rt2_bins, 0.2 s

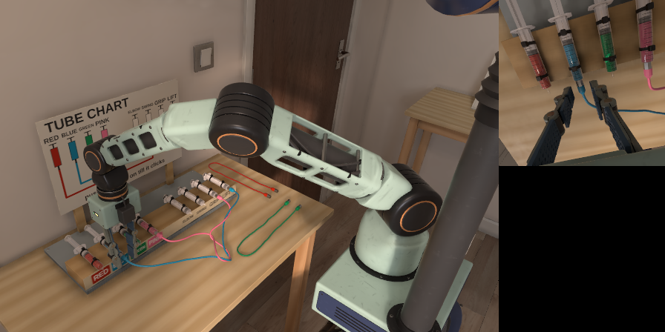R 538 308 77, -2 1 -100, 0 -100 -1, 32. Base. Camera -118 660 781, 53 -66 -53, -76 -64 4

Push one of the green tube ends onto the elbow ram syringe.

0 124 123 146 128 127 124 197 128 128 128
